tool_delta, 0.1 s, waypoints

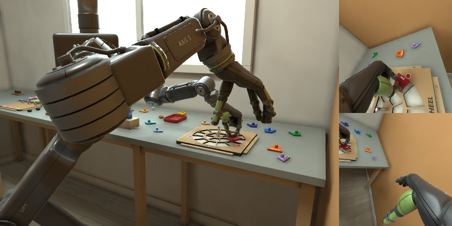R 161 150 570, 1 100 1, 97 -1 25, 96, tips 15 -12 123, 21 106 124, 4 106 125, -13 107 122, -28 104 102. L 253 322 976, 4 100 -8, -100 4 -2, 0, tips 16 -36 125, 16 -58 125, 7 -45 63, -10 -43 56, -22 -41 51. Base. Camera 372, 0 23 97, 100 0 0

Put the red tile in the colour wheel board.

R500500500501499499500t500500500 L501501506500500500499t501491497i501509497m500500500r500501500l501501501 B500500500
